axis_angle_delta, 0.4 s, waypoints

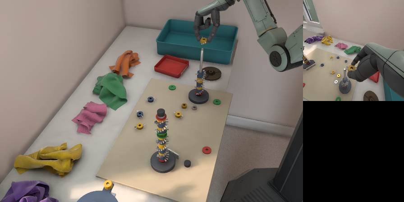R 179 -498 318, 35 31 -88, 66 -75 -1, 13, tips 20 32 149, 21 75 150, 8 54 76, -13 52 68. Camera 879 333 960, -34 -65 -68, -86 50 -5

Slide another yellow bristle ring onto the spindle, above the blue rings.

position: -0.1 -0.1 -0.2; rotation: -0.85 0.34 0.39 0.5; gripper: 0.0; thumb: 0.2 0.7 -0.1; index: 0.1 -0.7 -0.2; middle: 0.0 0.0 0.1; ring: 0.0 -0.1 0.0
